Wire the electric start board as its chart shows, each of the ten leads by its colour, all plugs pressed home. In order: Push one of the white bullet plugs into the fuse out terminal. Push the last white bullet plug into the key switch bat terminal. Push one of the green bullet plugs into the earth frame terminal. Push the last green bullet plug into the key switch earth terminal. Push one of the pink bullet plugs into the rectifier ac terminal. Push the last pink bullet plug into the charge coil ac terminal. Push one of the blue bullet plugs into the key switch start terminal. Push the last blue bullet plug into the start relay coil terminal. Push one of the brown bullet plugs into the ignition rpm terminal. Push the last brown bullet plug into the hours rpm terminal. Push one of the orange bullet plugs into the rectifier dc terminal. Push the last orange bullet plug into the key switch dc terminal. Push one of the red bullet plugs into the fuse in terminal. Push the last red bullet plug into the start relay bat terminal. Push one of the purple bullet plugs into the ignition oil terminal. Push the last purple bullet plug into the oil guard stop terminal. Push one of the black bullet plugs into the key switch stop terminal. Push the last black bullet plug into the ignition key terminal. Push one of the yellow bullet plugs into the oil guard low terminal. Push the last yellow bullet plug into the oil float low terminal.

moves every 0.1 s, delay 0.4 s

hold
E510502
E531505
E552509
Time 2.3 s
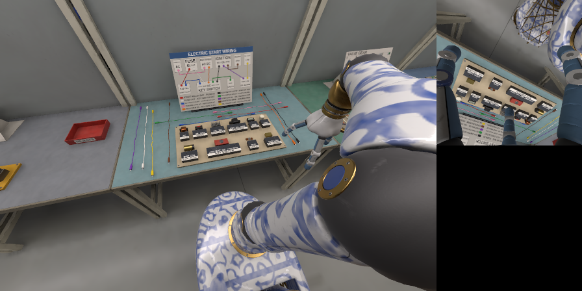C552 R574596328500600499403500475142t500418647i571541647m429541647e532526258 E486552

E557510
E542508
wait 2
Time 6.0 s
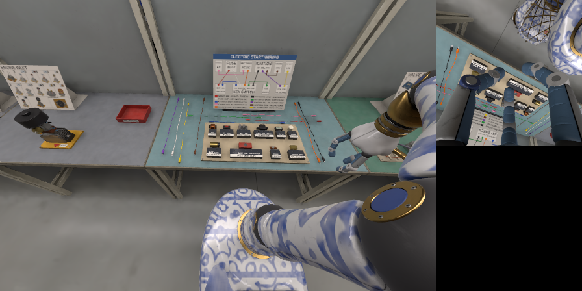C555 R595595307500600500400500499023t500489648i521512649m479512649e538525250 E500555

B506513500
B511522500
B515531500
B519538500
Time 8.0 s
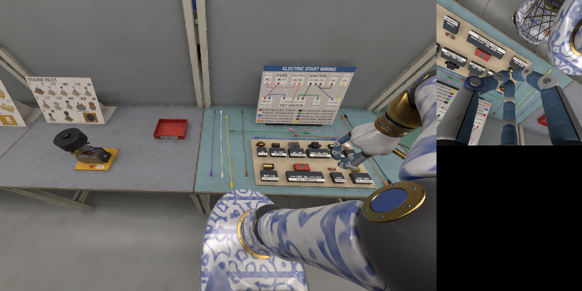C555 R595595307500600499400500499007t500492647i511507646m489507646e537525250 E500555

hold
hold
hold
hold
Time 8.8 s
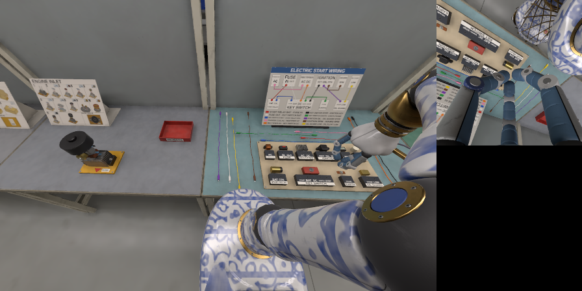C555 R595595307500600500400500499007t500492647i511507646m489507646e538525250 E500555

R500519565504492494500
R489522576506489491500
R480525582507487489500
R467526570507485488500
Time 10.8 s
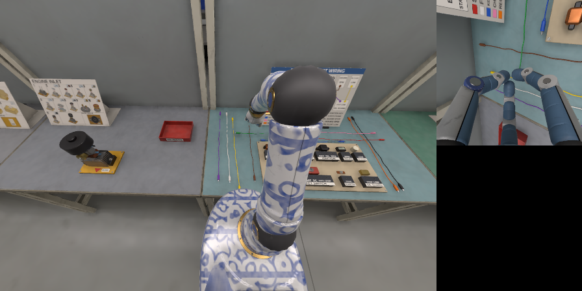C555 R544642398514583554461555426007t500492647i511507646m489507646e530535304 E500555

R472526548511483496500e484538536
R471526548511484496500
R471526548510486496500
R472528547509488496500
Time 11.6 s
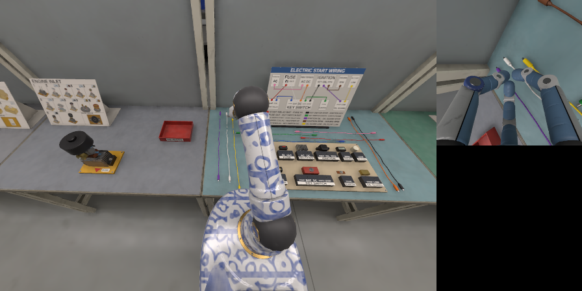C555 R519665438492566575503575434007t500492647i511507646m489507646e518566334 E500555

R498512502
R500504500
hold
hold
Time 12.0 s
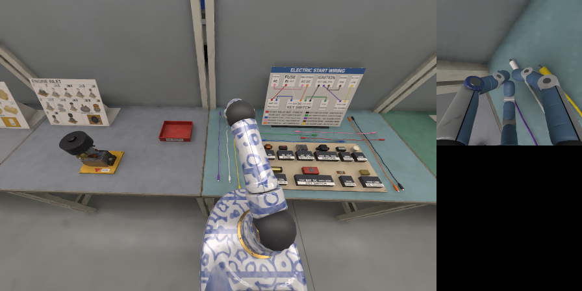C555 R514677447489562578510578439007t500492647i511507646m489507646e515581340 E500555

R500500500
hold
R500501501500501500500
R499503503500502500500
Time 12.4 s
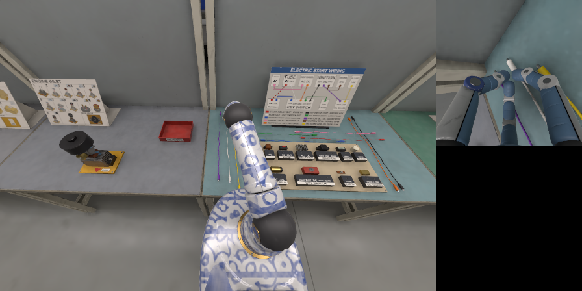C555 R514678447489562578509579439007t500492647i511507646m489507646e514582340 E500555

R498505506500505501500
R497507508500508501500
R498509508500509500500
R498509507500508500500
R499508504
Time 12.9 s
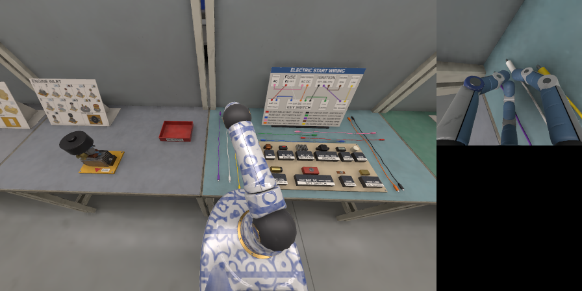C555 R513679448491562578507579439007t500492647i511507646m489507646e512584340 E500555

R499507502
R500504501
R500503501
hold
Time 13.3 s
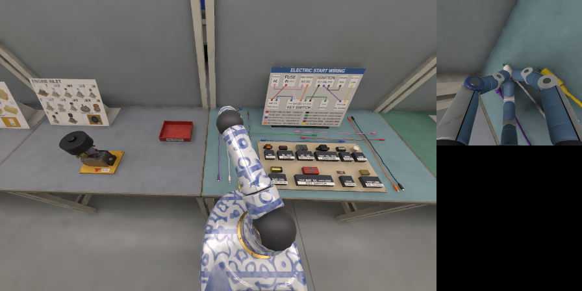C555 R513683451499562578500578438007t500492647i511507646m489507646e507591340 E500555

R500501500i501502501m499501501
Ri502503501m498502501
R500501500i503504502m498504502
Ri503505502
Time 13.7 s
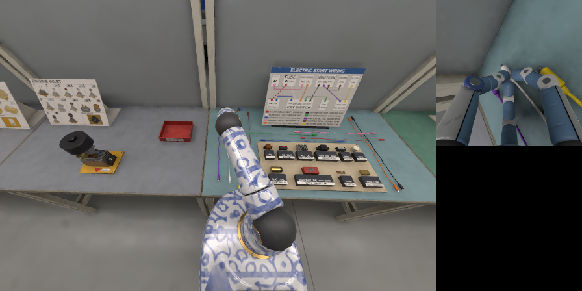C555 R513684452499562579500579438006t500492647i511506646m489506646e507593341 E500555

Ri503506503m497505502
R500503500
R500504500
R500505500i501501500m499500500
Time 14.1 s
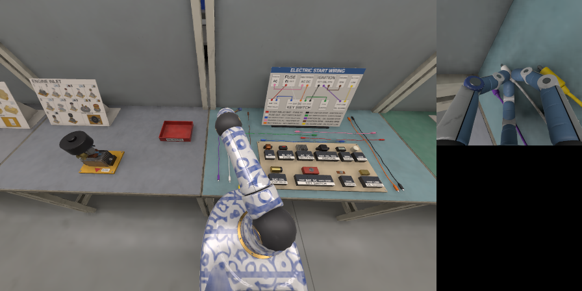C555 R513684452499562579500579438006t500492647i511506646m489506647e507592341 E500555

Rm500501500
Ri502503500
Ri502506501m499505501
Ri503508501m499507501
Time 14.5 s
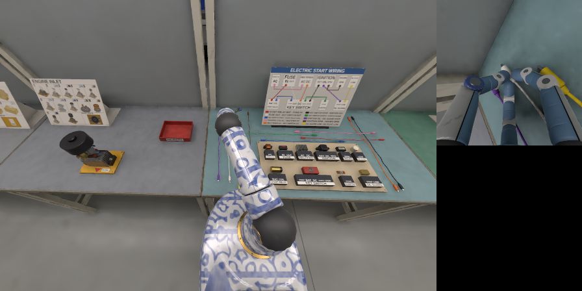C555 R513684452499562579500579438006t500492647i511505647m488506646e507593341 E500555

Ri503510502m498509502
hold
hold
Ri500501502m499501502
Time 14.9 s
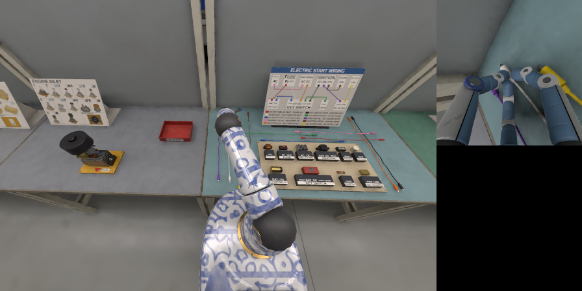C555 R513684452499562579500579438006t500492647i512505645m489505646e507593341 E500555

Ri490495499m508495498
Ri484492490m516491490
Ri486494490
Rt500502499i489497492m513496491
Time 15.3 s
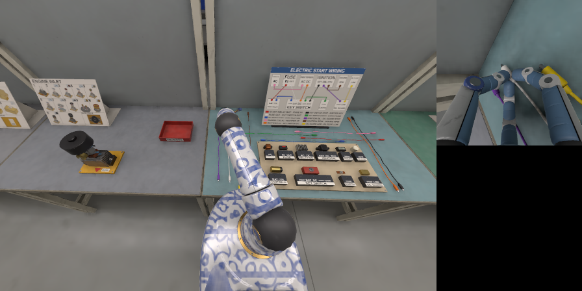C555 R513684452499561579500579439006t500492647i512506645m489506646e507593341 E500555

Rt500504498m513497492
Rt500507497i490499494
Rt500508497
hold
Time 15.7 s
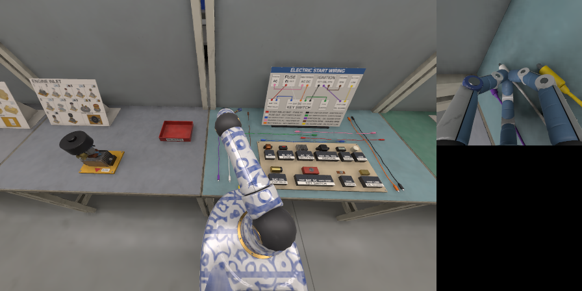C555 R513685452499562579500579438002t500490647i508502643m491502645e507593341 E500555

hold
hold
R500498500
R501494500
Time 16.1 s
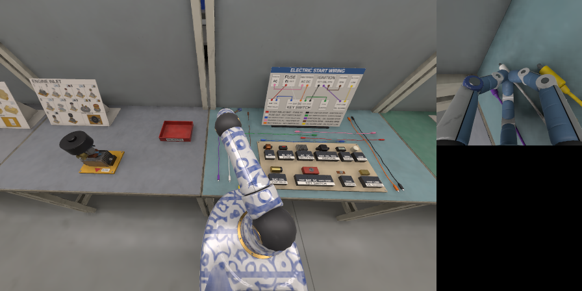C555 R513685452499562579500579438001t500491647i508502643m492503644e507593341 E500555

R501485499
R503476497
R511469489499502504500
R522467480498505508500
R533471470495508514500e542449491
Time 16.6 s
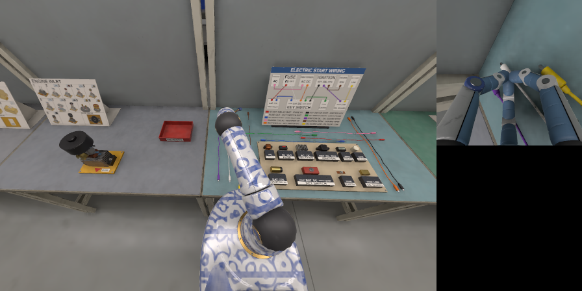C555 R513680451499562579500579438000t500493647i508504643m492503644e507590340 E500555

R538479464493511519500e559451489
R540484462491513522500
R539488462490515524500
R539491463489516525500
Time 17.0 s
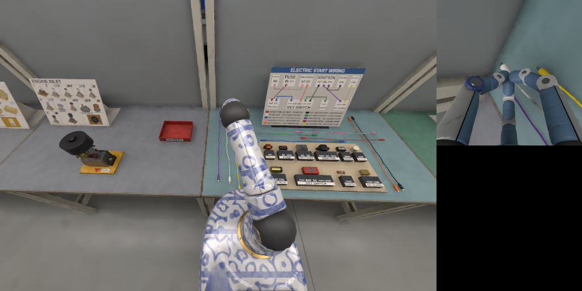C555 R523668442497565576483575436000t500493647i508504643m492503644e516573337 E500555

R538494464489517525500
R538494465488517525500
R536495465487518526500
R537494467486519525500
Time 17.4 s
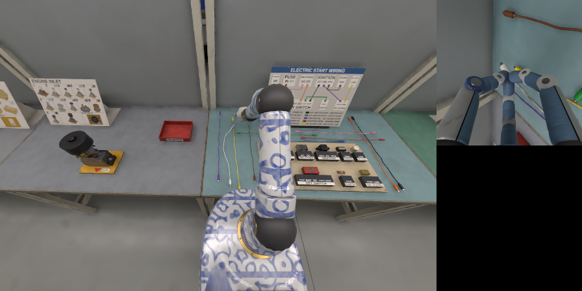C555 R538664428491571569450557435000t500493647i508504643m493503644e543558330 E500555

R536495467486520524500
R536494466485520524500
R535495466485520523500e544511464
R537496467484521522500e533508467
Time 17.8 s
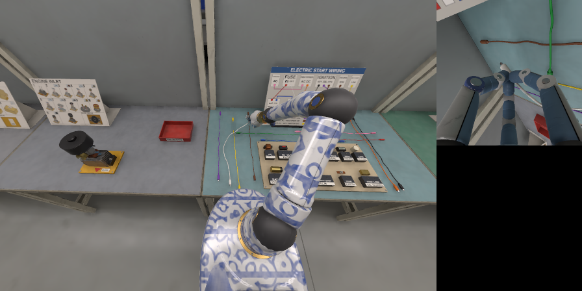C555 R553662413483578560419523446000t500493647i508504643m493503644e574557317 E500555

R536496466483521521500e526506470
R537496465483521520500e521505472
R538496465483521519500
R539495463483521518500
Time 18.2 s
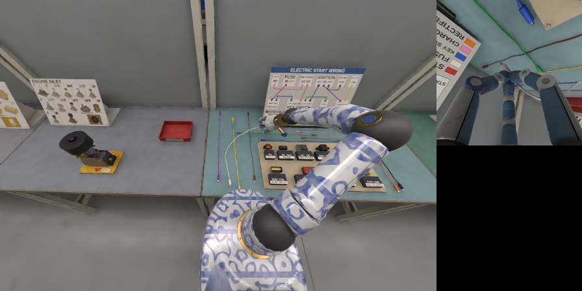C555 R568660398473583549405485473000t500493647i508504643m493503644e592560302 E500555

R540495462483520516500
R541495461483518514500
R541496462484516512500
R536502466488513510500
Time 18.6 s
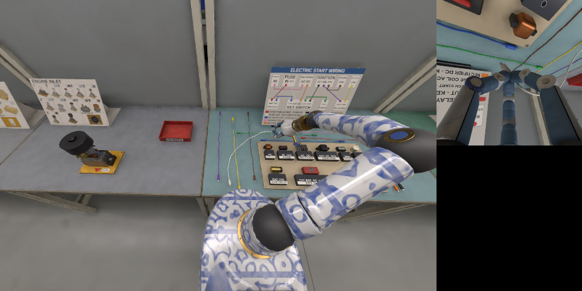C555 R583658383464585538410458510000t500493647i508504643m493503644e599561291 E500555

R529508472491509507500
R516510484
R506509495
R501505499
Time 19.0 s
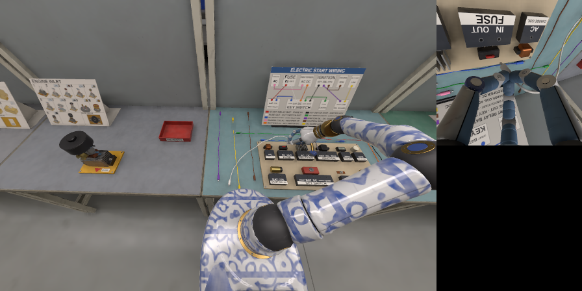C555 R601657366457585529426448542000t500493647i508504643m493503644e602561283 E500555

R500502500
hold
R500500500
hold
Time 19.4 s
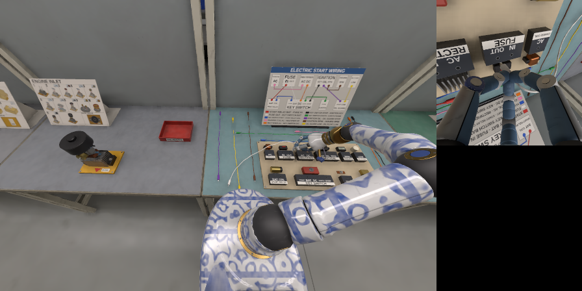C555 R604660363456585527427448544000t500493647i508504643m493503644e605564282 E500555

R500500500500501500500
R499503501
R498507501
R498510502
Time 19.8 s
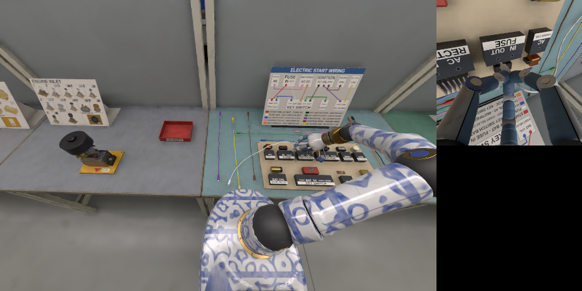C555 R604661363456586527427448545000t500493647i508504643m493503644e604564282 E500555

R498511503
R498508504500500499500
R499505504
R499503504
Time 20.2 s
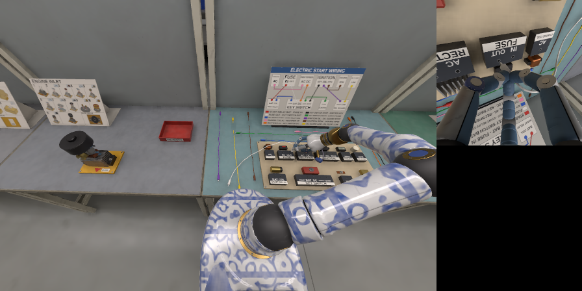C555 R603664364456585527427448545000t500493647i508504643m493503644e605565283 E500555

R498504504
R498504504
R499504504
R499504504
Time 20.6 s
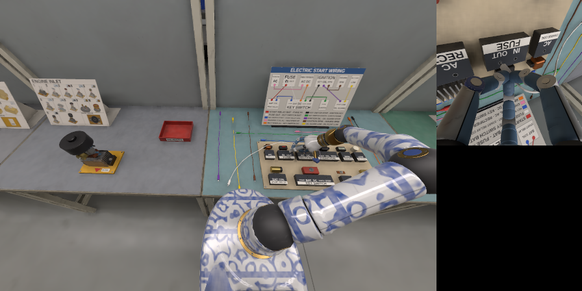C555 R603666365456586527427449545000t500493647i508504643m493503644e606567285 E500555

R499504503
R501504500
R503503498
R505503496
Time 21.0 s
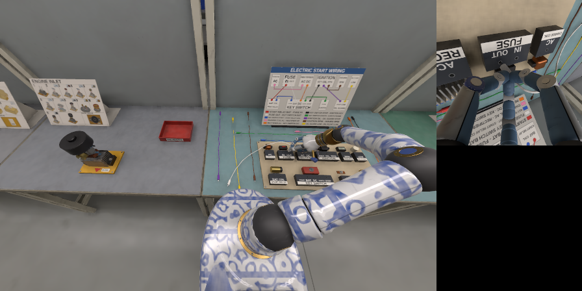C555 R602668367456586527427449545000t500493647i508504643m493503644e606568287 E500555

R505503495t500498500
Rt500496501
Rt500497501
Rt500499500
